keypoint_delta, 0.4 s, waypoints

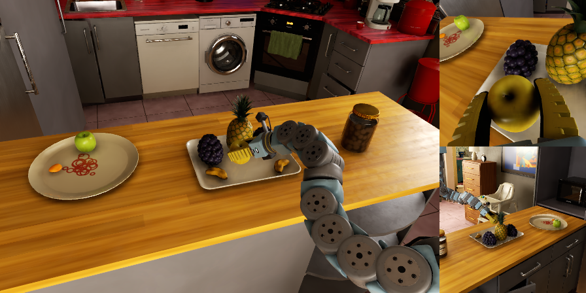R 84 623 817, -65 59 48, 59 0 81, 65. Base. Camera 738, 2 60 80, 100 -4 0

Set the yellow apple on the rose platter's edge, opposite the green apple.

R468455485506499510495499493 B500500500
